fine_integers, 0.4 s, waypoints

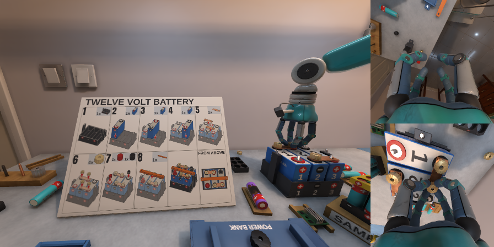R 395 -486 120, -1 0 -100, 69 -73 0, 15, tips 0 -14 122, 15 0 122, 0 14 122, -14 0 122. L 348 300 284, 0 0 -100, -62 -79 0, 31, tips 0 23 123, 23 0 123, 0 -22 123, -23 0 123. Base. Head -20 14. Camera 165 -32 280, 91 -33 -25, -34 -94 0
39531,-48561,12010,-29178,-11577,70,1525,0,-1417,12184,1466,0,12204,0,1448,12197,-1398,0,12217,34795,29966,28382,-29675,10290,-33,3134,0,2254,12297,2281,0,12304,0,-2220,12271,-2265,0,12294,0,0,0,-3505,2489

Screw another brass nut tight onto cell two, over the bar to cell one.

39506,-48532,12095,-29706,-10133,79,54,0,667,10795,-1536,0,10007,0,-1456,10099,1586,0,9936,34777,29985,28385,-29677,10292,-33,3154,0,2214,12298,2235,0,12314,0,-2206,12301,-2211,0,12335,0,0,1,-3498,2489
